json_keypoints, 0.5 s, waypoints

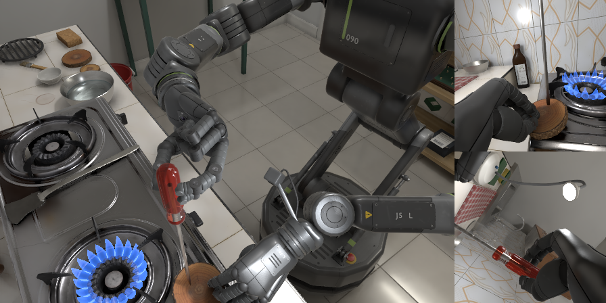R 723 135 362, 89 46 -4, -46 89 0, 17, tips 15 31 124, 23 63 126, 6 63 125, -10 43 56, -22 41 51. L 690 169 101, 49 -42 -76, -87 -32 -38, 0, tips 14 -43 123, 22 -52 126, 4 -50 125, -13 -51 122, -28 -53 109. Base. Camera 837 375 683, -45 -54 -72, -77 64 -1
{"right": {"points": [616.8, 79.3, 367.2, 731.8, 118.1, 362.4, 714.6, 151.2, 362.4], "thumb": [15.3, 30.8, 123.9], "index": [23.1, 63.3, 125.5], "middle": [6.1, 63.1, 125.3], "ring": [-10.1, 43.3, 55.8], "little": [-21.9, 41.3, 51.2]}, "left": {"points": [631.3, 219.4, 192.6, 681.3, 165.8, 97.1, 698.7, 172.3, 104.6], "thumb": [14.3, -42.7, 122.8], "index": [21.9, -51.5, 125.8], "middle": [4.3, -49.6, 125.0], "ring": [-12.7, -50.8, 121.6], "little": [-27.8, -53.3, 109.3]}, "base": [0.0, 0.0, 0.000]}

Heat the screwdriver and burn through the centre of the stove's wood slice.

{"right": {"points": [609.7, 86.9, 355.3, 720.5, 134.3, 350.9, 709.6, 154.2, 350.9], "thumb": [16.4, 55.8, 114.8], "index": [21.5, 51.1, 121.5], "middle": [5.2, 51.0, 119.5], "ring": [-10.3, 43.6, 55.5], "little": [-21.2, 40.5, 52.0]}, "left": {"points": [631.3, 217.6, 187.7, 680.5, 163.5, 92.0, 697.9, 170.0, 99.4], "thumb": [14.2, -43.4, 122.6], "index": [22.2, -50.1, 125.6], "middle": [4.4, -49.3, 125.0], "ring": [-12.8, -51.7, 122.0], "little": [-27.8, -53.2, 109.3]}, "base": [0.2, 0.1, 0.000]}
